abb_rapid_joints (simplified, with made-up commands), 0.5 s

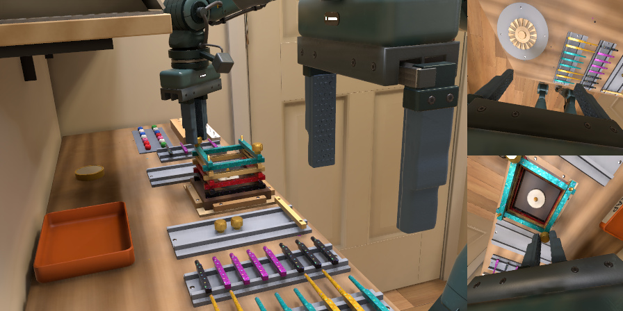R joints 99 44 -110 75 -81 79 -101, 551 -304 100, 0 -1 -100, 76 65 0, 17. L joints 111 36 -110 82 -72 86 -138, 532 207 202, 0 0 -100, 0 -100 0, 110. Torso joints 367. Base. Camera 695 470 322, -25 -91 -32, -96 28 -6
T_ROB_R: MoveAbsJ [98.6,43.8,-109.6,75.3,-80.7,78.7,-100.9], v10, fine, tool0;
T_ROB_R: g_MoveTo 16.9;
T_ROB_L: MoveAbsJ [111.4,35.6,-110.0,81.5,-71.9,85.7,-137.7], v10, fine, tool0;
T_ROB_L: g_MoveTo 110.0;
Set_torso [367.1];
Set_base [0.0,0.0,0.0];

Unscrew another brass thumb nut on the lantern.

T_ROB_R: MoveAbsJ [98.1,44.0,-108.7,75.5,-81.2,78.9,-132.8], v10, fine, tool0;
T_ROB_R: g_MoveTo 31.9;
Set_base [0.0,0.1,0.0];
